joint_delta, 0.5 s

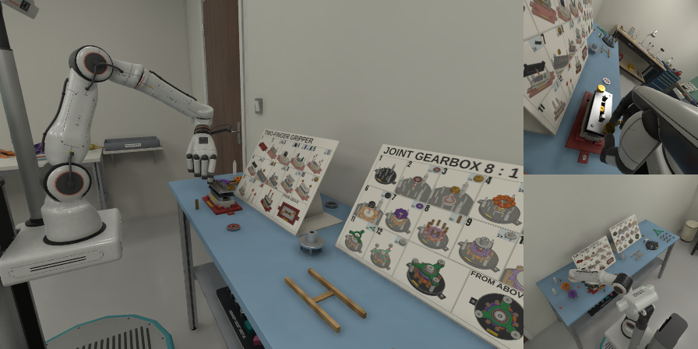R joints -18 13 106 -64 105 99, 510 11 71, -4 -3 -100, -27 -96 4, 9, tips 23 43 155, 26 84 156, 9 63 99, -14 58 88, -31 58 79. Torso joints 417. Base. Camera 232 -1001 387, 43 86 -26, 89 -45 -1

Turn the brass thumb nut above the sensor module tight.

R501502498500500499502t487500500i514500500m500500500r500500500l501500500 B500500500
